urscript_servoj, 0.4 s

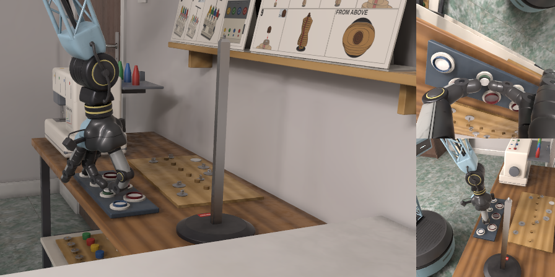R joints 24 49 21 113 -34 16 -100, 683 -44 30, 12 10 -99, -53 85 2, 12, tips 0 -21 158, 30 120 162, 0 15 161, -30 117 163. Torso joints 504. Camera 507 -1286 418, 31 93 -21, 95 -31 4
servoj([0.4147, 0.8639, 0.3633, 1.9693, -0.5856, 0.2814, -1.7533])
rq_move(234)
set_thumb([0.000, -0.021, 0.158])
set_index([0.030, 0.120, 0.162])
set_middle([0.000, 0.015, 0.161])
set_ring([-0.030, 0.117, 0.163])
set_torso([0.504])

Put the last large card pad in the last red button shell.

servoj([0.4221, 0.8421, 0.3888, 1.9644, -0.5733, 0.3140, -1.7549])
rq_move(212)
set_thumb([0.000, -0.028, 0.158])
set_index([0.030, 0.122, 0.159])
set_middle([0.000, 0.024, 0.160])
set_ring([-0.030, 0.122, 0.159])
